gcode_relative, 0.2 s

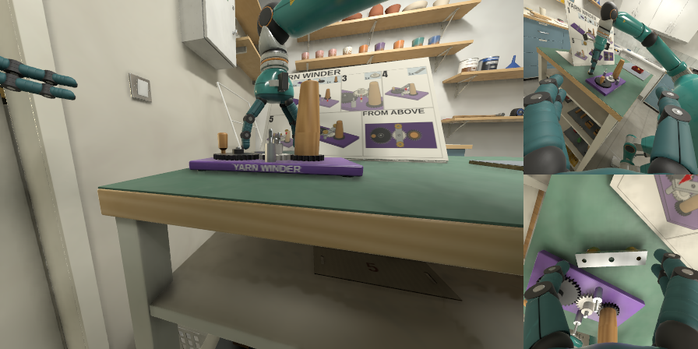R 591 -8 45, 0 -1 -100, 44 -90 1, 120, tips 0 -69 145, 12 68 147, -12 68 146. L 407 315 156, 33 -94 -7, -88 -33 33, 126, tips 0 75 145, 12 -74 147, -12 -74 147. Base. Camera 182 4 43, 98 4 -18, 4 -100 0

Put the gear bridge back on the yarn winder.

T1 G91 G1 X0.1 Y-0.1 Z-10.2 A0.0 B0.0 C0.0 S115.0
T1 M100 (thumb) 0.0 4.4 0.0
T1 M100 (index) 0.0 -3.5 0.2
T1 M100 (middle) 0.0 -5.4 0.1
